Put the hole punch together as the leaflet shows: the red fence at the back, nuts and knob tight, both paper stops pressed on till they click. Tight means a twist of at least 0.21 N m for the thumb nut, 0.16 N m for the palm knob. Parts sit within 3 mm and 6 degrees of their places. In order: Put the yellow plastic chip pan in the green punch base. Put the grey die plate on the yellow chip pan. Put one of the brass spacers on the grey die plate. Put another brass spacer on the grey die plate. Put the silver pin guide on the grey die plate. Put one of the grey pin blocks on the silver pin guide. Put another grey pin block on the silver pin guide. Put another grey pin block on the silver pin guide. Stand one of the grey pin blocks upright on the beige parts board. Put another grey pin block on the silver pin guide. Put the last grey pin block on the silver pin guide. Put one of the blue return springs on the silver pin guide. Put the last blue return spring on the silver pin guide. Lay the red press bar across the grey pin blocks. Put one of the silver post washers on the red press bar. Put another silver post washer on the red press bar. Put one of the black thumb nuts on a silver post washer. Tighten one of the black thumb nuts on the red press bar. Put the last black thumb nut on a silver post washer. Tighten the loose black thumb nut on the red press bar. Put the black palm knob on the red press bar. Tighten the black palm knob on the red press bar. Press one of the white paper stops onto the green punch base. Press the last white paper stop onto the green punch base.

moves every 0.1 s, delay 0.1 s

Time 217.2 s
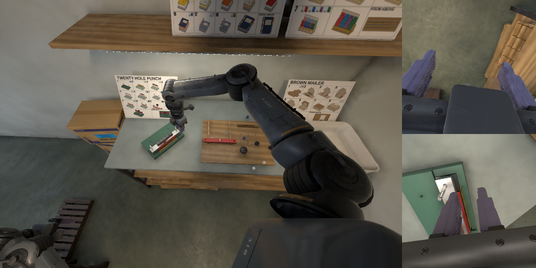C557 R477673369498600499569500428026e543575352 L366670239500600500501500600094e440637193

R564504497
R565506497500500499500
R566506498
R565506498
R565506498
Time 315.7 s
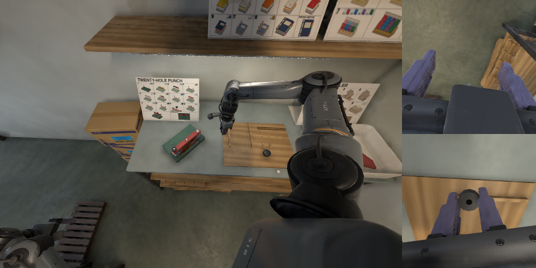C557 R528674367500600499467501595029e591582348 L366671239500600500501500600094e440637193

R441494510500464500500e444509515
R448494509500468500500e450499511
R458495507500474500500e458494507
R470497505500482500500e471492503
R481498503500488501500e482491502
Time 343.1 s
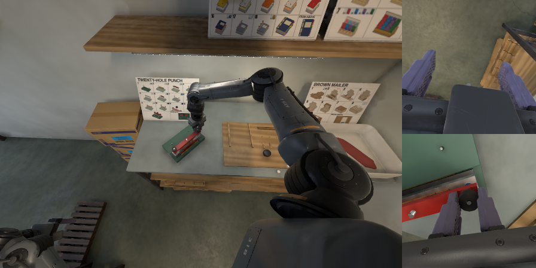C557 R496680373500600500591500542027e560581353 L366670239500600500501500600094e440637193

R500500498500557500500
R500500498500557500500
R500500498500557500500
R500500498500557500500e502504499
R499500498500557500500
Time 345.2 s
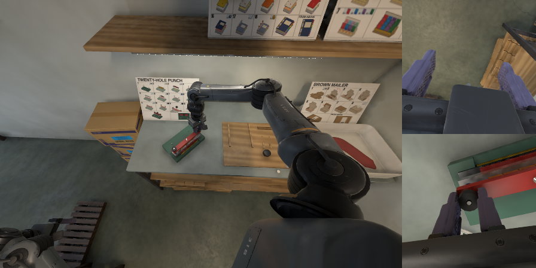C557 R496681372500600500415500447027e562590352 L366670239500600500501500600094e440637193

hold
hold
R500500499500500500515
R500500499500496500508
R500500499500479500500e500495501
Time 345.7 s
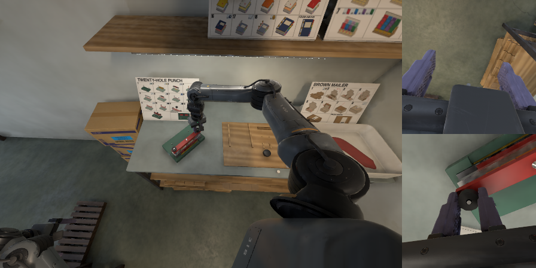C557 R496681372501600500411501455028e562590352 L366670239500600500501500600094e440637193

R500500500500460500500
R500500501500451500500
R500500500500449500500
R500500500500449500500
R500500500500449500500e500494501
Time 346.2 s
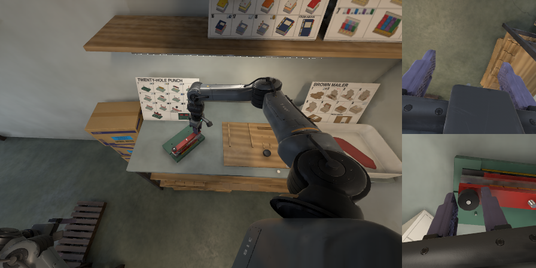C557 R496681372500600500469500405036e561588352 L366670239500600500501500600094e440637193

R500500500500448500500
R500499500500448500500
R500500500500449500500
R500500500500449500500e499493501
R500500500500449500500
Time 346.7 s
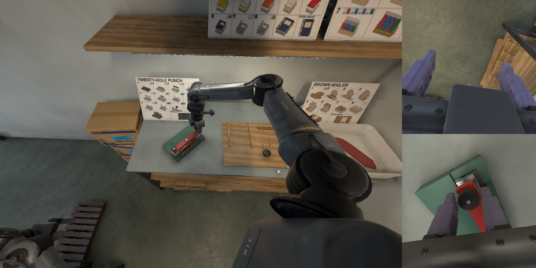C557 R496681372500600500562500422036e561585353 L366670239500600500501500600094e440637193

R500500500500452500483
R500500500500471500500
R500500500500494500500
R500500500500513500500
R500500500500524500500
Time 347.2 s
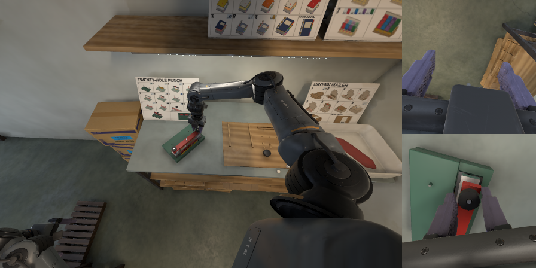C557 R496681372500600500592500461029e561584353 L366670239500600500501500600094e440637193

R500500500500529500500
R500500500500528500500
R500500500500518500500
hold
hold
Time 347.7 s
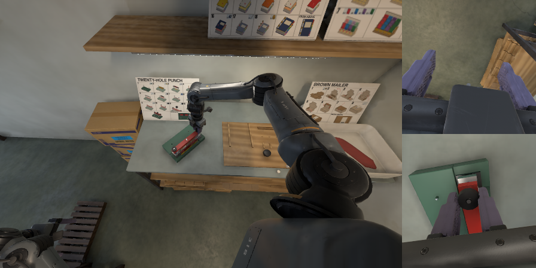C557 R496681372500600500569500428028e561585353 L366670239500600500501500600094e440637193

R501500500500513500500e498498501
R501500500500525500500
R501500500500529500500
R500500500500528500500
R500500500500519500500
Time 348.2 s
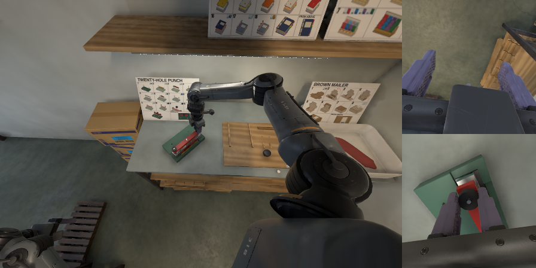C557 R496681372500600500541500409029e561585353 L366670239500600500501500600094e440637193

hold
hold
R500500500500513500500
R500500500500526500500
R500500499500530500500
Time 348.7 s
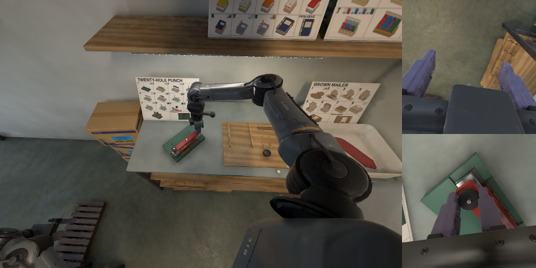C557 R496681372500600500519500402030e561586353 L366670239500600500501500600094e440637193

R500501499500528500500
R501501499499518500500
hold
hold
R500500499500512499500
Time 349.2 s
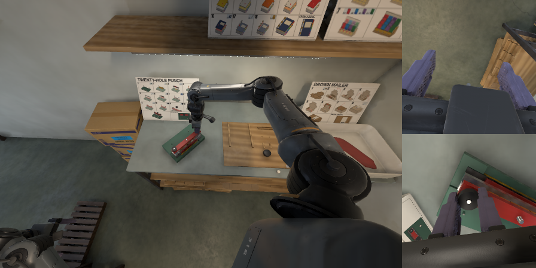C557 R496681372500600500486500401027e562587352 L366670239500600500501500600094e440637193

R500500499500525499500
R500501499500529500500e500500500
R500501499500529500500
R500501499500519500500
hold
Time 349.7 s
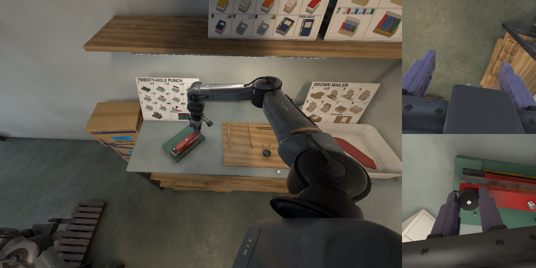C557 R496681372501600500447501415030e561588352 L366670239500600500501500600094e440637193

hold
R500500499500513501500
R500500499500526501500
R500500499500530500500
R499500500500528500500
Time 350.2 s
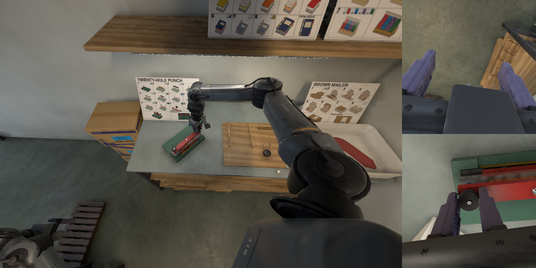C557 R496681372500600500426500432029e562589352 L366670239500600500501500600094e440637193

R499500500499517500500
R500501500499506500500
hold
hold
R500501499500500500514
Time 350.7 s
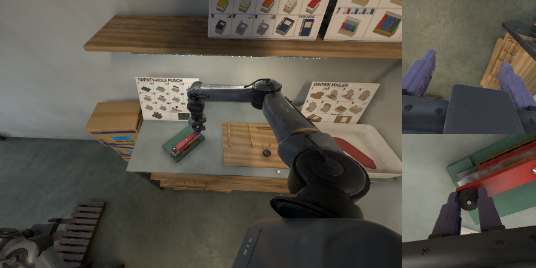C557 R496681372500600500414500449027e562590352 L366670239500600500501500600094e440637193

R500500499500496500509
R500500500500479500500
R500500500500460500500
R499500500500451500500e499493501
R500500500500449500500
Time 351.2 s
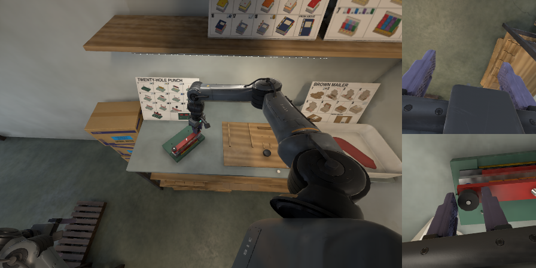C557 R496681372500600500450500413036e561588352 L366670239500600500501500600094e440637193

R500499500500449500500
R500500500500449500500
R500500500500448500500
R500500500500448500500e499493501
R500500500500449500500
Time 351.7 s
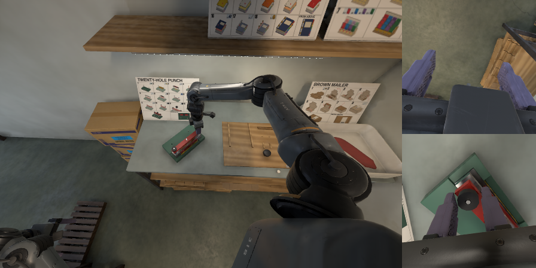C557 R496681372500600500545500411036e561585353 L366670239500600500501500600094e440637193

R500500501500449500500
R500500500500448500500
R500500500500452500483
R500500500500472500500
R500500500500494501500
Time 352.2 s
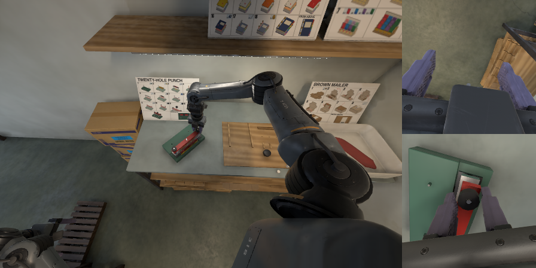C557 R496681372500600500596500473036e560583353 L366670239500600500501500600094e440637193

R500500500500512501500
R500500500500524500500e500499500
R500500500500530500500
R500500500500529500500
R500500500500518500500
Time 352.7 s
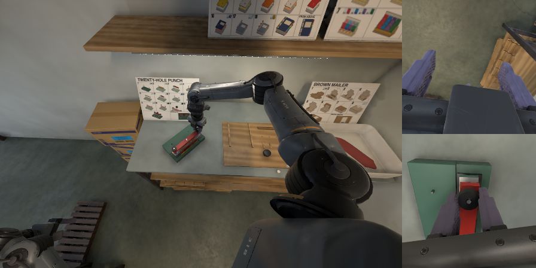C557 R496681372500600500579500438030e561584353 L366670239500600500501500600094e440637193

hold
hold
R501500500500513500500
R501500500500526500500
R501500500500530500500
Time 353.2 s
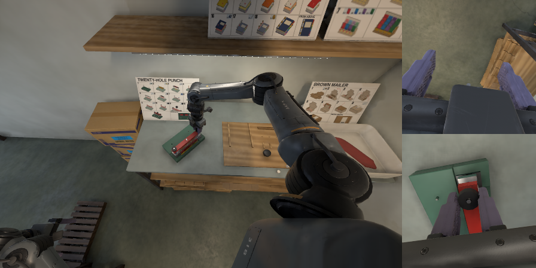C557 R496681372500600500561501421028e561585353 L366670239500600500501500600094e440637193

R501500500500527500500
R500500500500517500500
hold
hold
R500500500500502500515
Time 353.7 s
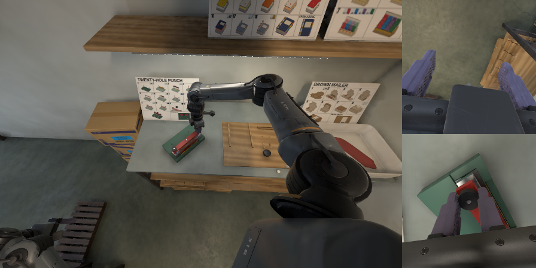C557 R496681372500600501540501408028e561586353 L366670239500600500501500600094e440637193

R500500500500502500512
hold
hold
hold
R500500500
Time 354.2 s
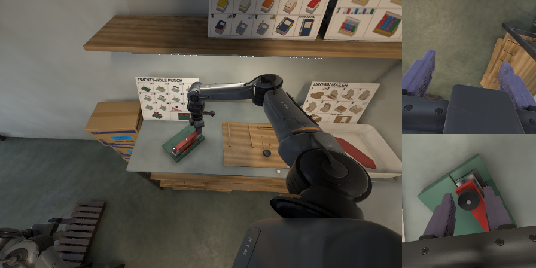C557 R496681372500600501538501408040e561586353 L366670239500600500501500600094e440637193

R500498500
R501488499500499500500
R506478498500498500519
R527481493500493500500
R549490486499487500500
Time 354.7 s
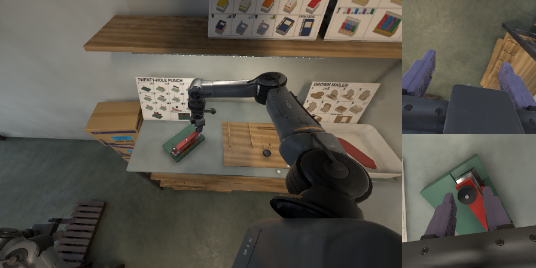C557 R501674371500600501543501410040e568583353 L366670239500600500501500600094e440637193

R562498482499484499500
R563501481500482500500
R562503481500482500500
R563505481499483500500
R563505482499483500500
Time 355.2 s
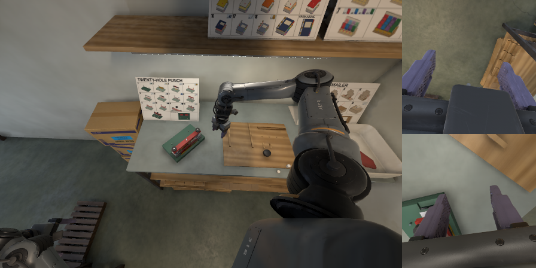C557 R535674360500600500570500428059e600576344 L366670239500600500501500600094e440637193

R563505482500483500500
R562506482500483500500e546482467
R562506481500483500500e542483463
R562506481500483500500e539481460
R563506482500483500500
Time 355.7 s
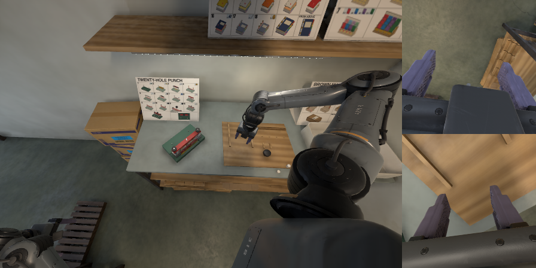C557 R569678350500600501589500455059e624565324 L366670239500600500501500600094e440637193

R562505482500483500500
R560505482500483500500e521478463
R553504484500485500500e515483469
R544503487500488500500e511486474
R531502492500491500500
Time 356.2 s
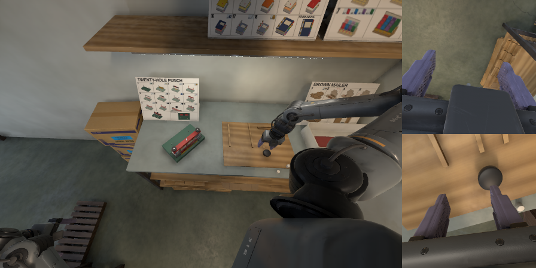C557 R599680341500600500598500482059e635554306 L366670239500600500501500600094e440637193

R519502495500494500500
R509501497
hold
hold
hold
R500509501
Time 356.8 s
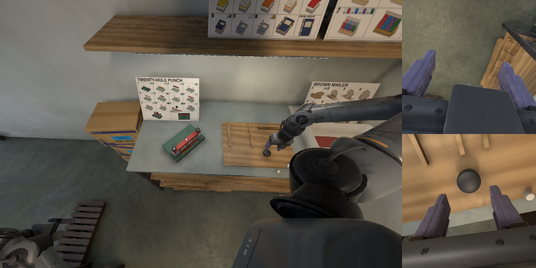C557 R605680339500600500599500487059e636552303 L366670239500600500501500600094e440637193

R500518501
R500525500
R499528500
R500526500e495517514
R500521500
